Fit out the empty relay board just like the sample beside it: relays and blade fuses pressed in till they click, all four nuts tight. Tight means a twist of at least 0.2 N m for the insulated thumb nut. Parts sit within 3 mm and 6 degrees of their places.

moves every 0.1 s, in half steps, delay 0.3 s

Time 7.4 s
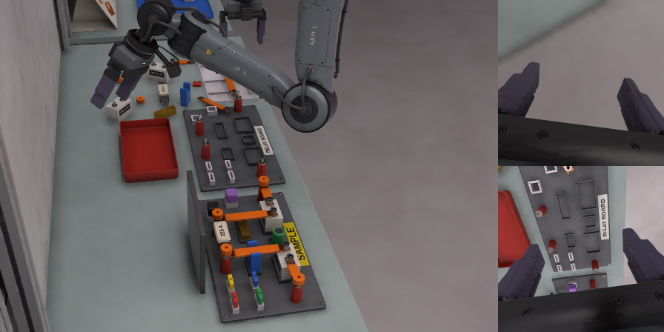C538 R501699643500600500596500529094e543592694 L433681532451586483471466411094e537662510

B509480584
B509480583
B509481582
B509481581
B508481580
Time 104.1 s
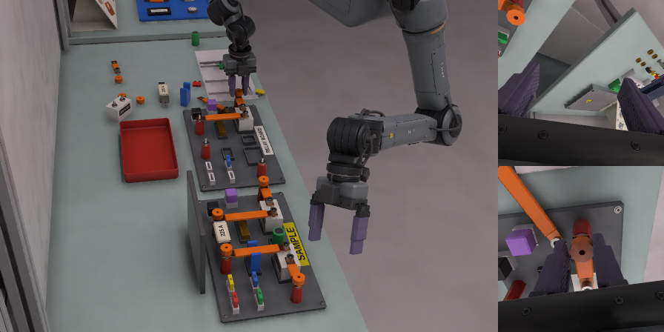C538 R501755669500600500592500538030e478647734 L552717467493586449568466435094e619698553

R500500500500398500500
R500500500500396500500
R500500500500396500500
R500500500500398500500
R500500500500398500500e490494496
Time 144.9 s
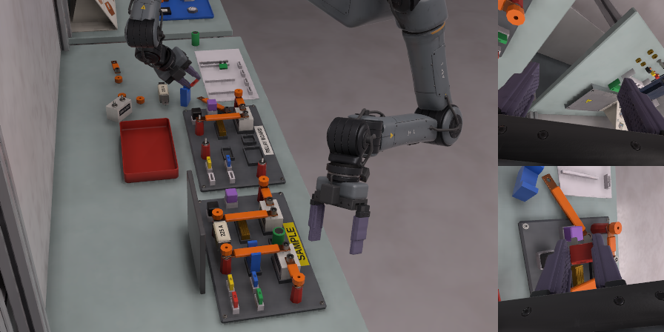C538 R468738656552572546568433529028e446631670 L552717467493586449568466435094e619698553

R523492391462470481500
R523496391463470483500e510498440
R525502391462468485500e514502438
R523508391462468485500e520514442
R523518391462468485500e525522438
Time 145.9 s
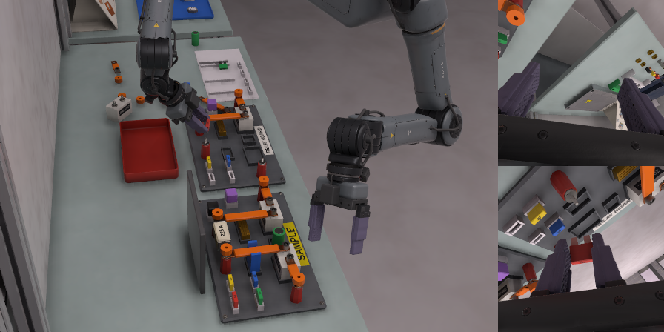C538 R480739596556580524508466594028e453633638 L552717467494586449568466435094e619698553

R507568458472476496500
R502550478480484498500e527542487
R500528494489492500500e513528499
R499510498496498500500
hold
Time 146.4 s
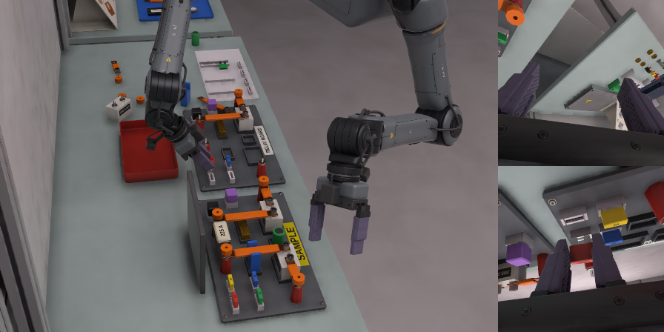C538 R484757579556582514480497598028e465645623 L552717467494586449568466435094e619698553

hold
hold
R499512503
R499520503
R501520502
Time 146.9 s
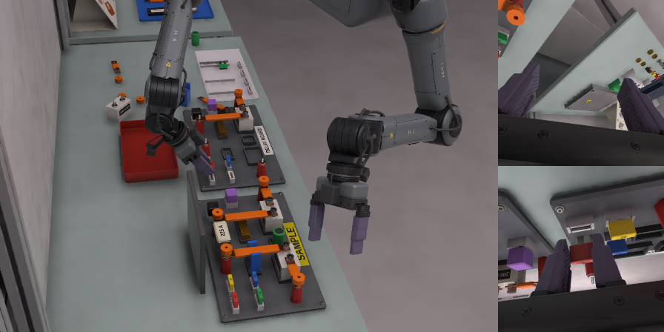C538 R484759578556582512478500598028e467649623 L552717467493586449568466435094e619698553

R500514500
R499508498
hold
hold
R500510500
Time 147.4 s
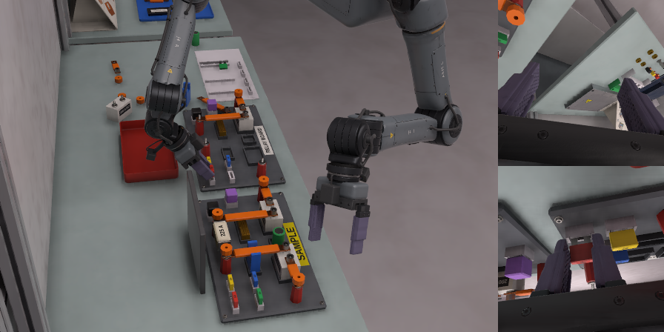C538 R484763578557582512478500598028e470652622 L552717467493586449568466435094e619698553

R500516500
R500518500
R500520500
R500520500
hold
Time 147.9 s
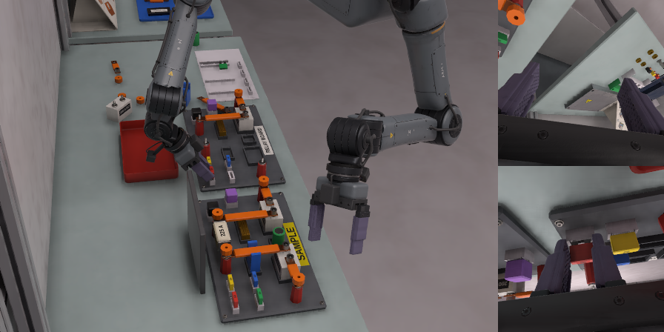C538 R484764578557581513478500598028e472653620 L552717467493586449568466435094e619698553

hold
R500506500
R500500500
R500498500
hold
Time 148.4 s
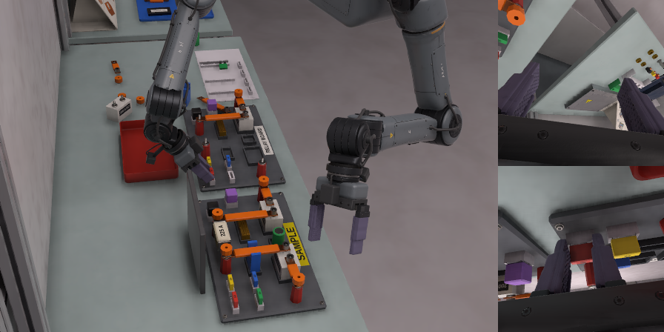C538 R484765578557581513478500598028e473654620 L552717467493586449568466435094e619698553

hold
R500498500500500500513
hold
hold
hold
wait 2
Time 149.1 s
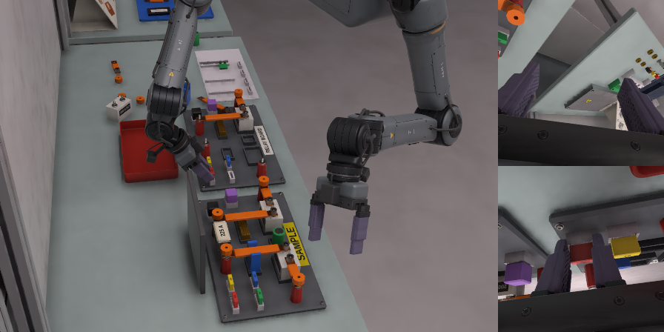C538 R484765578556582512478500598028e471654621 L552717467493586449568466435094e619698553

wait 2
R500472500500500500503
R499442503
R493428516503502501500
R496432534507508501500
R495444562510516504500
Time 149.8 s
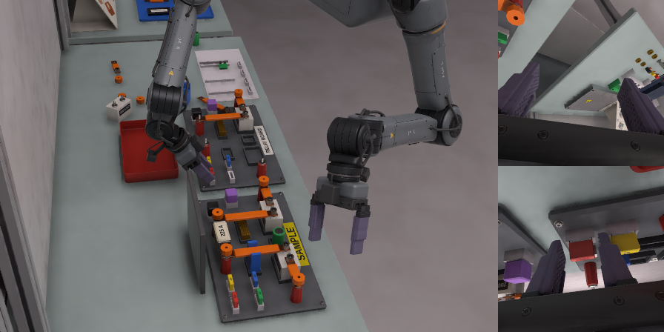C538 R484762578556582512478500598041e469652622 L553717467494586449568466435094e619698553

R489460591516526508500
R487474607522536511500e448474612
R487484611527544513500
R487492611528548515500
R487496611528550515500
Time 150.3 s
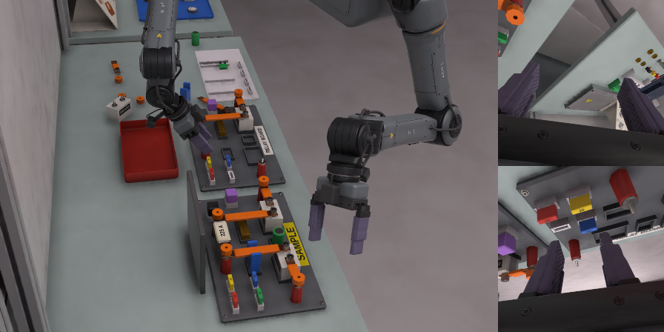C538 R482746592554584512491492599044e453639641 L552717467493586449568466435094e619698553

R488498613528550515500
R486500614526552515500e500488610
R486502614523552514500e507488607
R486502614523552514500e515488606
R488504613523552514500e524488607
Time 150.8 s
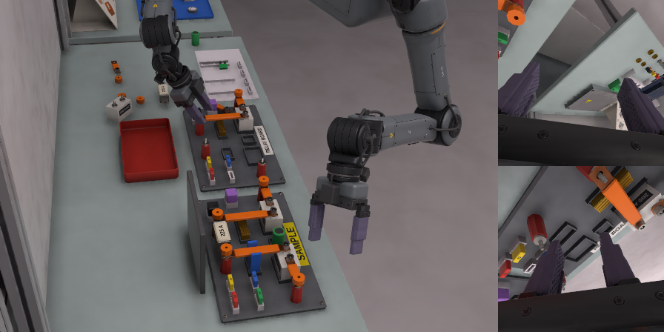C538 R478744622546588511537470588044e446636673 L552717467493586449568466435094e619698553

R487504611521552515500e532488606
R485504612521554513500e540486603
R486506614521554513500e547486600
R487506611519554514500e558490600
R487506611516554513500e568492598
